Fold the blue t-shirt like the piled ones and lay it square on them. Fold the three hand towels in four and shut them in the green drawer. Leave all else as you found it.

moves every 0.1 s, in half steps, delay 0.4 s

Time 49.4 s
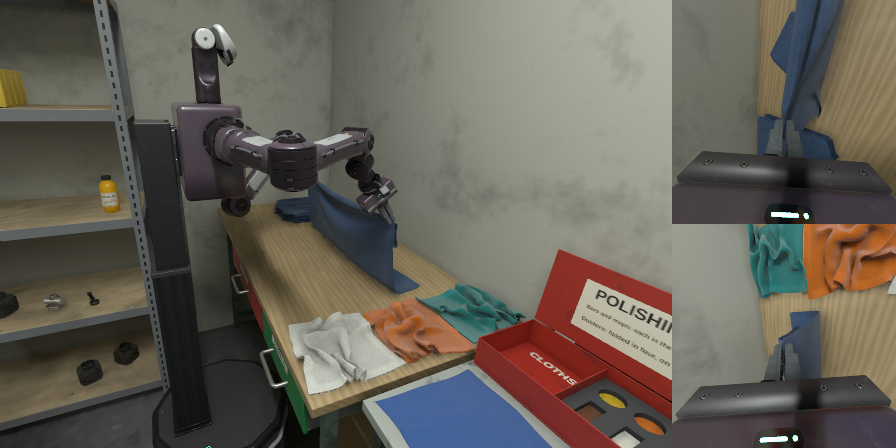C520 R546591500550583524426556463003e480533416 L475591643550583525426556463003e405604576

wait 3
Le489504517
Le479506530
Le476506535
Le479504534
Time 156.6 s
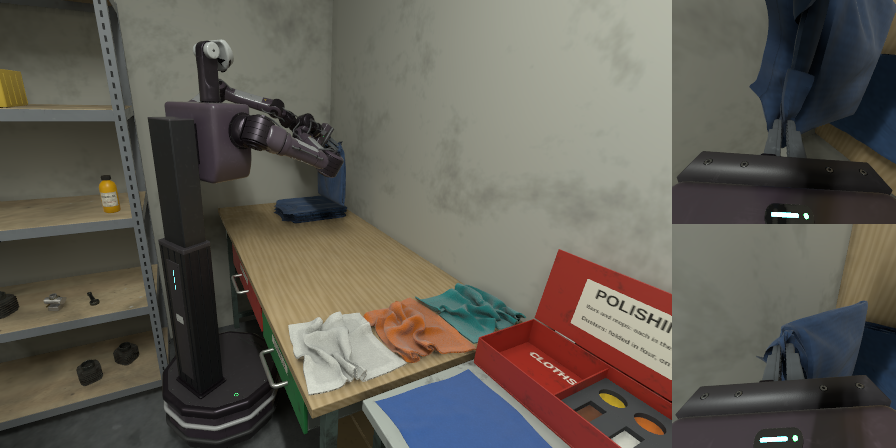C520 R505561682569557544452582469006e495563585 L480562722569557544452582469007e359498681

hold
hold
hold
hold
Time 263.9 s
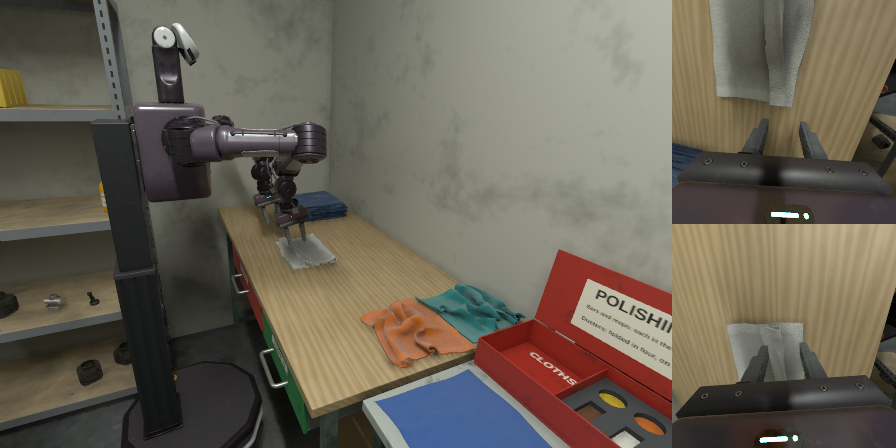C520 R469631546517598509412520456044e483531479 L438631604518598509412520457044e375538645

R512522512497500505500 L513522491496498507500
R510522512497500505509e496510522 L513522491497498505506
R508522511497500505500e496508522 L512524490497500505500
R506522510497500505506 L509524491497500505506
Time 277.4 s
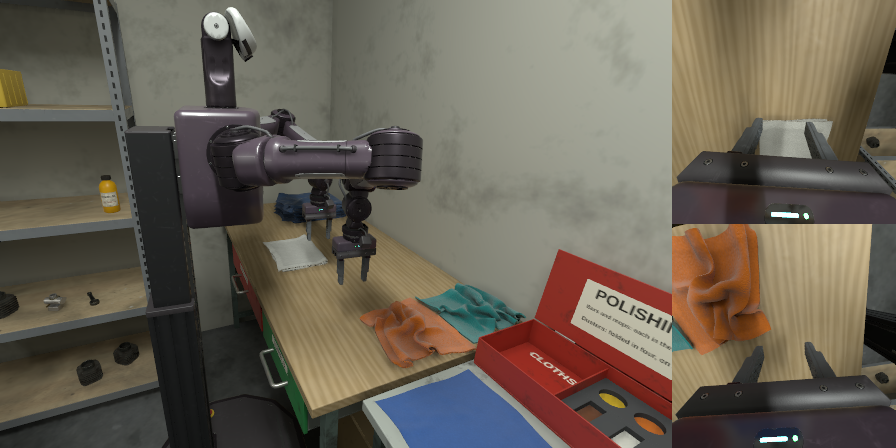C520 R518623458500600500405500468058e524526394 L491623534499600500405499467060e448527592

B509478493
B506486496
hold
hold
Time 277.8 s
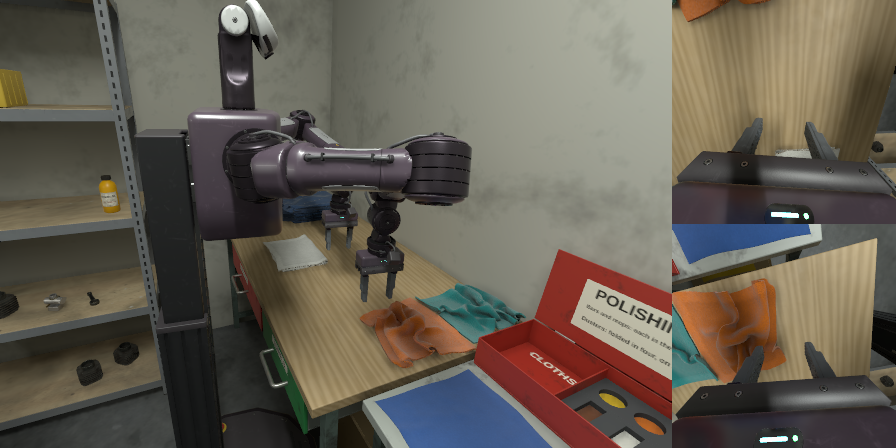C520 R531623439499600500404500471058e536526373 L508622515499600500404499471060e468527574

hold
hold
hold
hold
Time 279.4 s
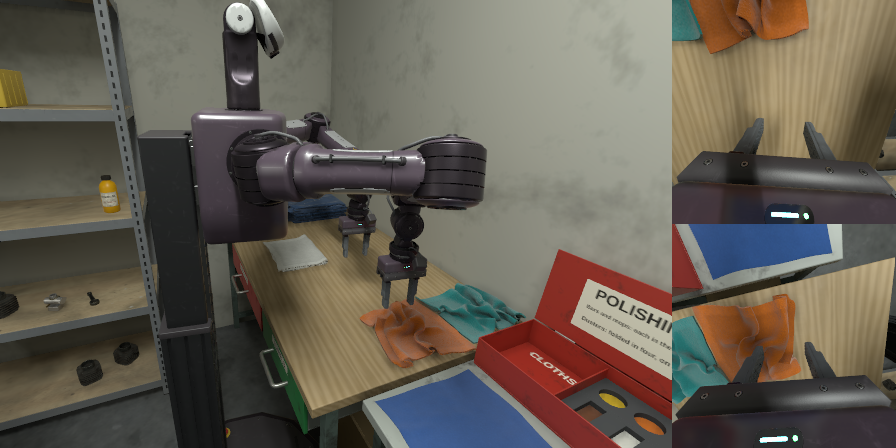C520 R545624435499600500405499470058e540526367 L522624505499600500405499469057e483528563

R560516507501494498500 L557518466499494498500
R554520507500494500500 L552518469501492498500e538512448
R550522506501494498497 L549520472501492498500
R545522504501494498500 L546522478501494498500
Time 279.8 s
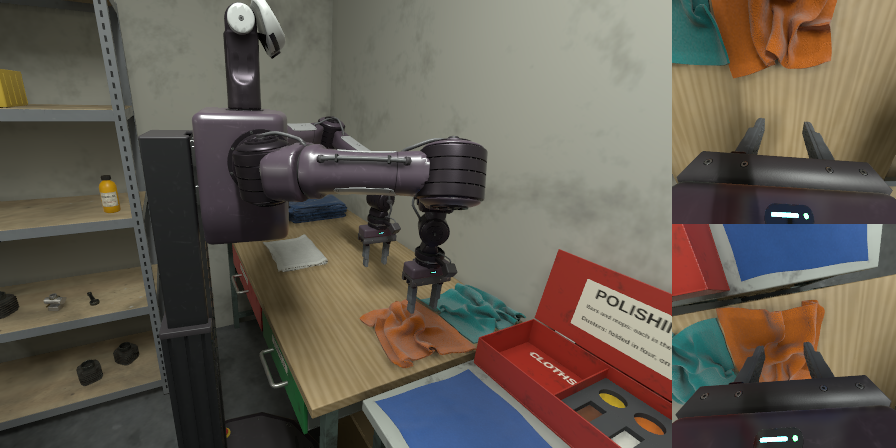C520 R561627436500600500406500465055e542527372 L537628497499600500406499465054e495531552

R541522503 L539524480501494498497
R538524505501496498500 L534526483500494500497
R534528505501496498500 L533528485498496499500
R530532504500496500500 L531532486499496498500
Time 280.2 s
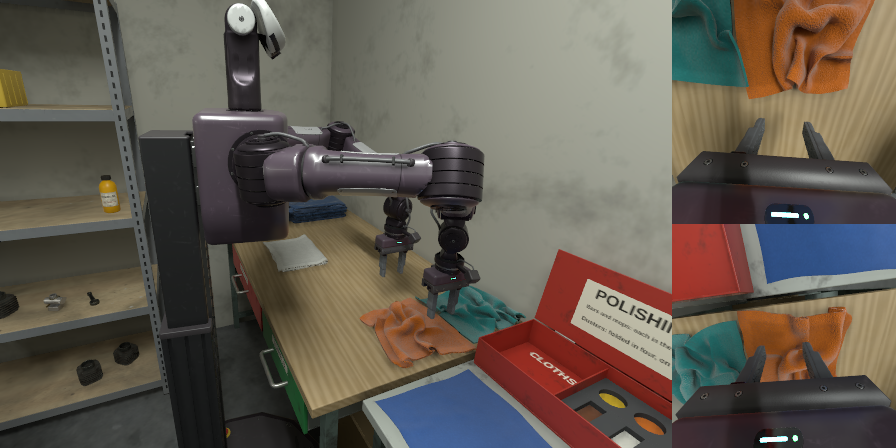C520 R573632438500600500408500461052e543529378 L550632490500600500409500460054e503534541

R527534506500496500500 L526534489501494498497
R522532504499496498500 L521532491
R516526502 L516526494500496500500
R510518503500498500500 L507520496
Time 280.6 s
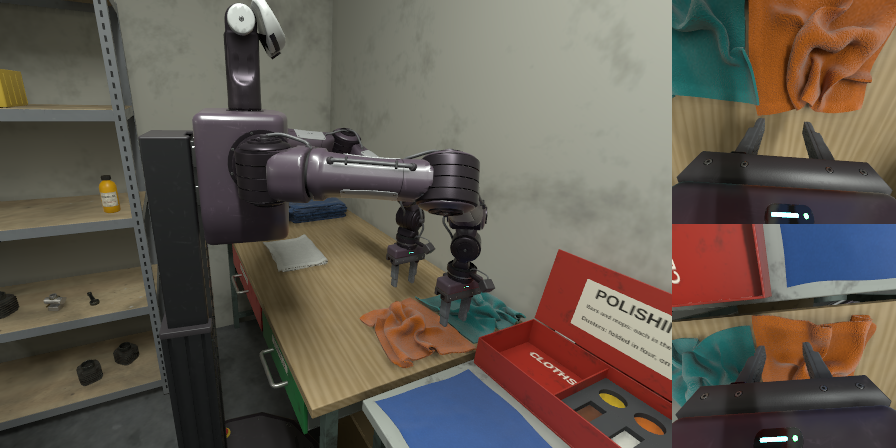C520 R582639439500600500409500458052e545533383 L558639486500600500410500456051e507538532

R504512501 L502512499501498498500
L500504500
hold
hold
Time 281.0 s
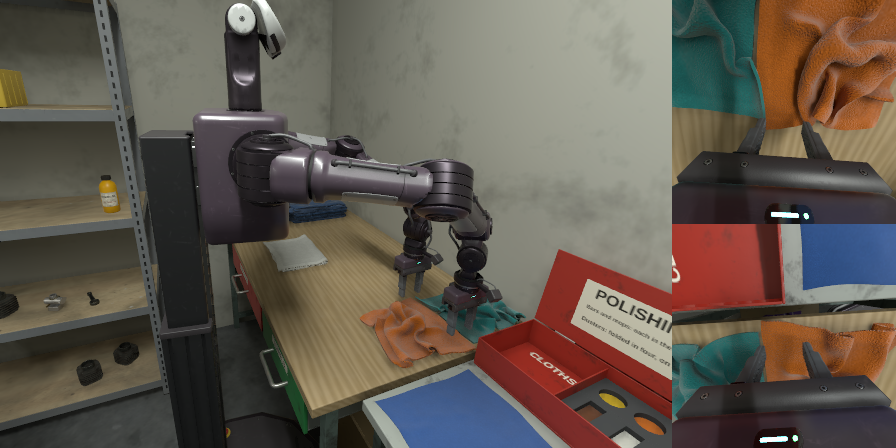C520 R587646440500600500410500456052e545537390 L563646484499600500412500453051e509543525

R498498501
hold
hold
L497498503
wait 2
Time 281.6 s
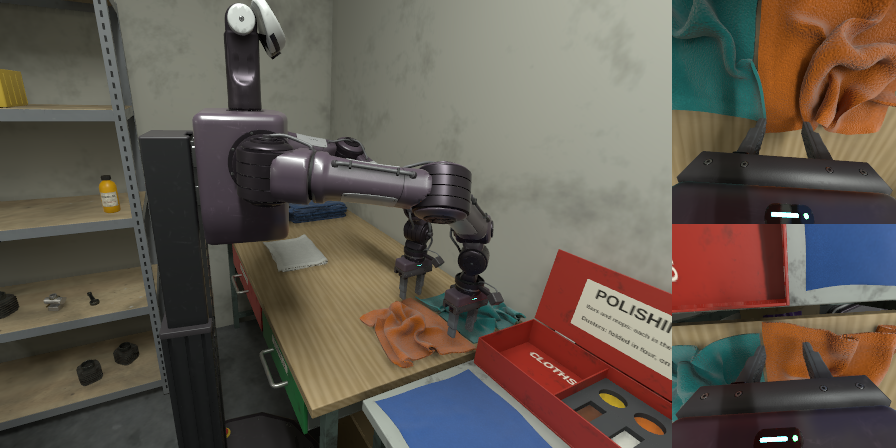C520 R588647440500600500410500456052e545539391 L563647484500600500412500453051e509544524

hold
L496500501500500500497
L494500500500498500489
R496500499 L493500502
R496504501 L493502502498496499479
R496506501 L493506502498496499500
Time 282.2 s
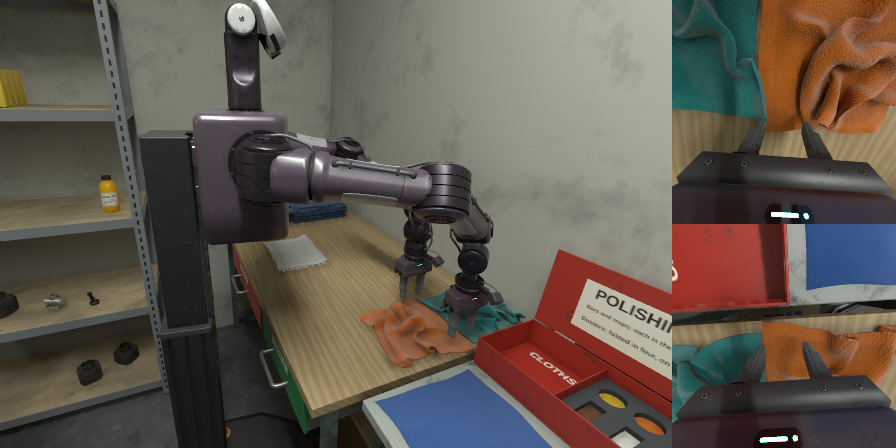C520 R587647440500600500410500456052e545539391 L563647485500600500412500453051e509544524

R496506501 L495508503500496500500
R496508501 L497510503500494500500
R496512501e499506516 L498512501500494500500
R496514501 L496514501500496500500
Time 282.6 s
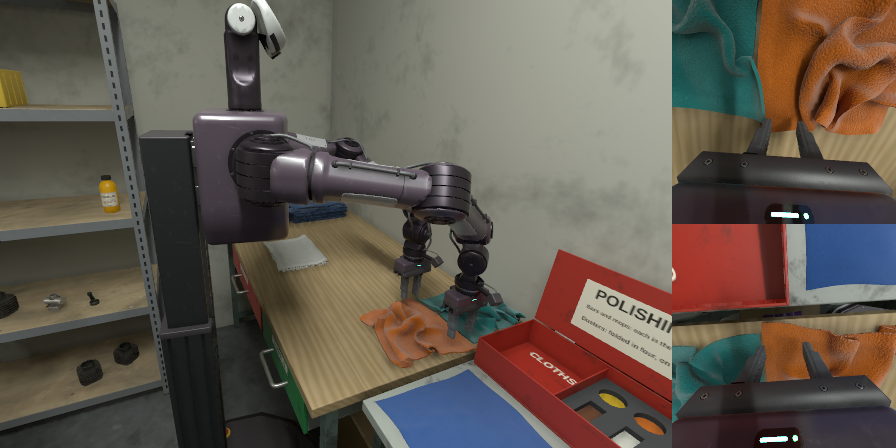C520 R587648440500600500410500456052e545539391 L563647485500600500413500450030e509545525

R496514501501500498500 L496516501500496500500
R496516501 L498518501
R498514501 L498516499500500500508
R498512501 L496512499
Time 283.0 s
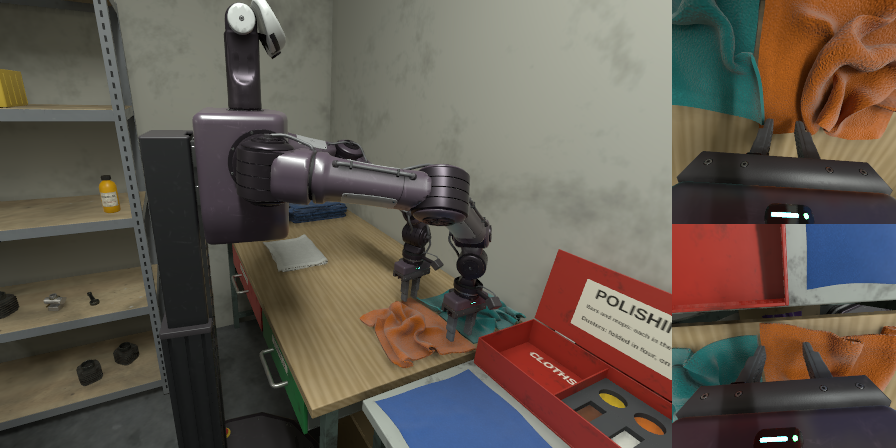C520 R587650440500600500410500456052e545540392 L563650485500600500415500447030e509546524

R496508499 L498506501500500500518
R498504499
R498502499 L496498501500500500514
L496498501
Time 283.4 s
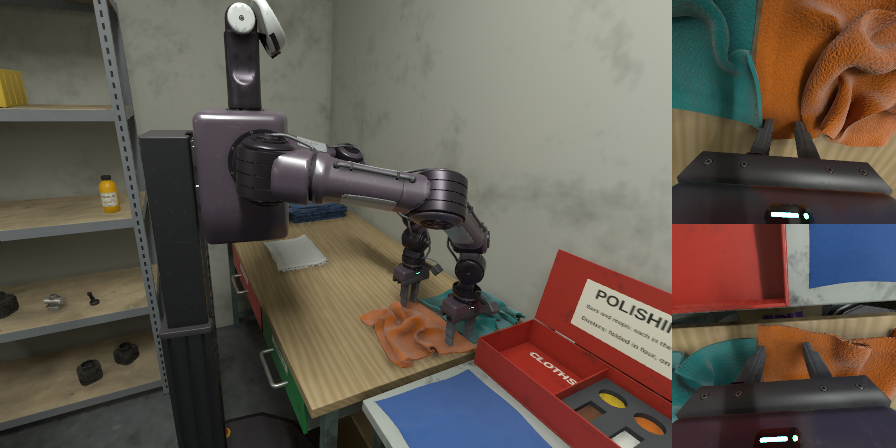C520 R587654440500600500410500456052e545542393 L562654485500600500416500446030e509549523

hold
hold
hold
hold
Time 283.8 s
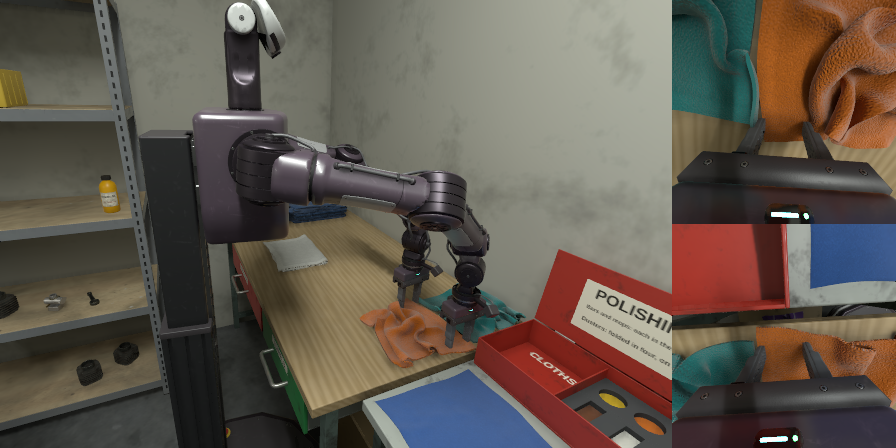C520 R587655440500600500410500456052e545543394 L562655485500600500416499446052e509549522

R495496503
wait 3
R498500499 L498500501
R498504501 L498502501
R496506501 L496504501
R496506501 L496506501
R496506499 L496506501
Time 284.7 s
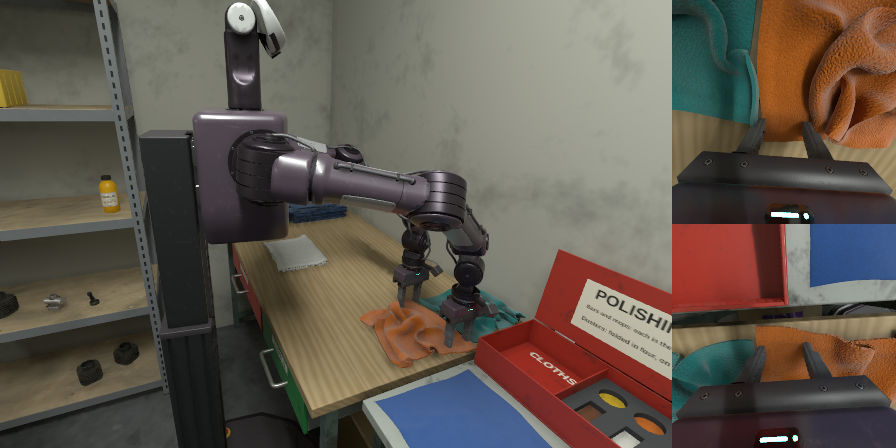C520 R587655440500600500410501456052e545543394 L562655485500600500416499446052e509549522

R496506499 L498504501
L498506501
L496508501
hold
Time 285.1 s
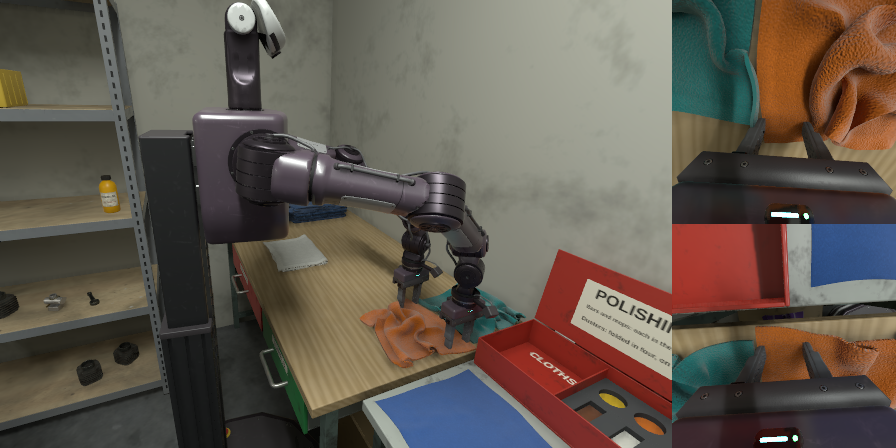C520 R587656440501600500410501456052e545544394 L562656485500600500416499446052e509550522

hold
hold
R496508501 L498508501
hold
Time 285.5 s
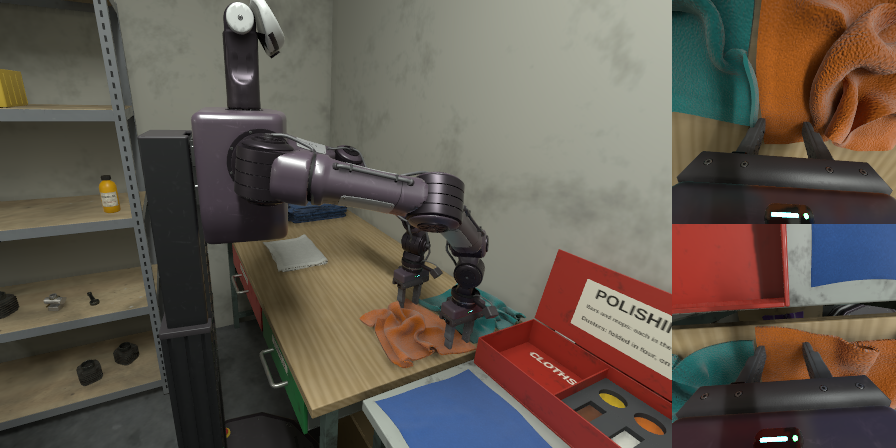C520 R587656440501600500410501456052e545544395 L562656485500600500416500446052e509550521

R496506499
R496506499500500500493 L496508501501500498492
hold
L498508501500500500500
L498508501500500500504
L498508501500500500503
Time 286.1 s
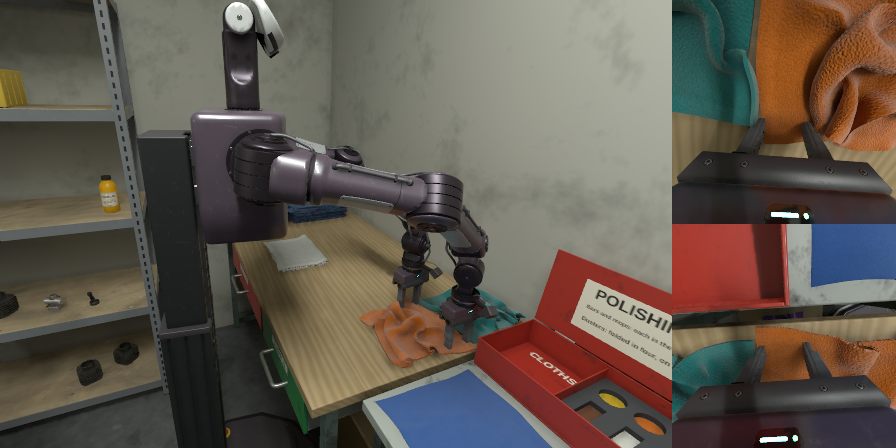C520 R587656440501600500410501456052e545544395 L562656485500600500416499446052e509551521

hold
R498504501500500500497 L498506501501500498497
hold
R498506499 L496508501
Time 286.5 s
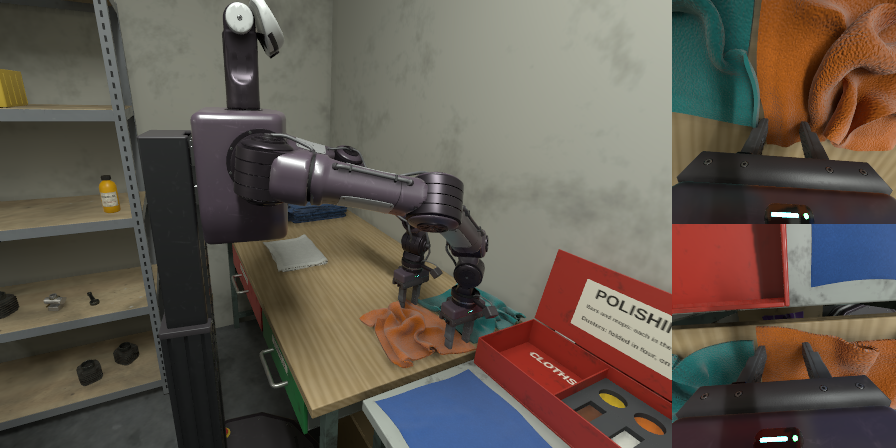C520 R587656440501600500410501456046e545544395 L562656485500600499416499446045e509551521

L496508501500500500493
L496508501500500500504
hold
R498506499500500500494 L498508501502500501497
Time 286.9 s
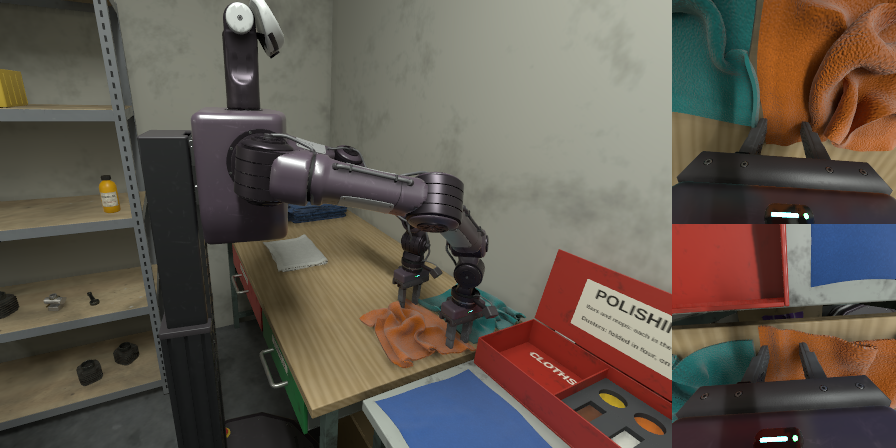C520 R587656440500600500410500456043e545544395 L563656485500600499416500446048e509551522

hold
hold
hold
R498508501
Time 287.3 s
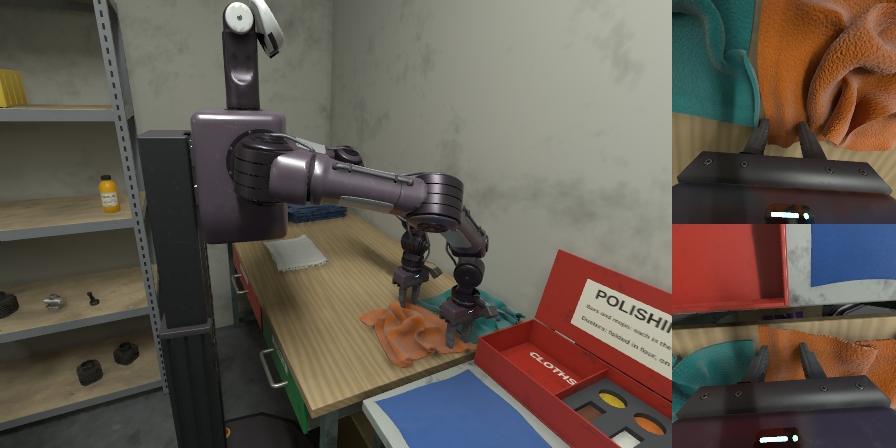C520 R587656440500600500410500456043e545544395 L562656485500600499416500446041e509551522

L498506501
R496506501500500500497 L498506501500498500494
R496506499500500500497
L497508503501500498500
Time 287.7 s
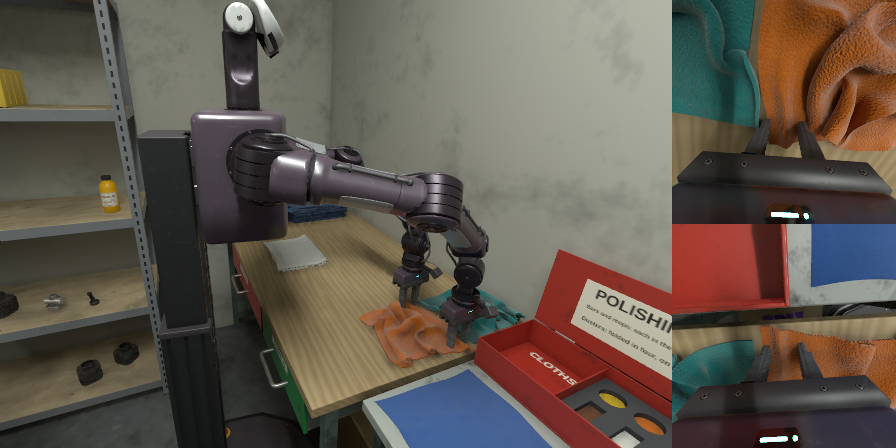C520 R587656440500600500410500456037e545544395 L562656485500600500415499447038e509551521

hold
R496506499500500500494 L497506503500500500496
hold
hold
